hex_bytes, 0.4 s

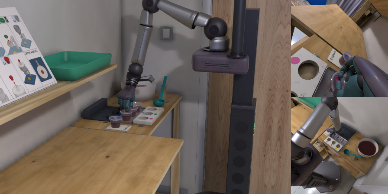R -88 600 1890, -6 100 -4, -34 -6 -94, 1, tips 18 34 106, 19 56 108, 7 44 66, -10 41 60, -22 40 54. Base. Camera 644, 0 26 96, 100 0 0

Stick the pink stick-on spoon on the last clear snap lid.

800800800800800800F7E7FC7BC81280183C813800800800800800800800800800800800800
